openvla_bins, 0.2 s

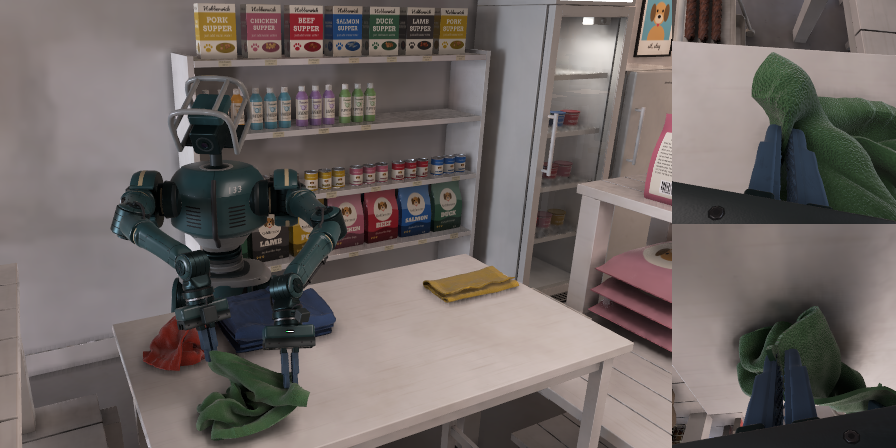R -281 297 1353, 20 98 1, 80 -17 58, 4. L -98 343 1298, 7 95 -30, -97 0 -23, 7. Base. Camera 1723, 1 -95 -33

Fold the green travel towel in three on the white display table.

128 118 125 126 112 129 14 128 112 130 129 117 121 16 128 128 128
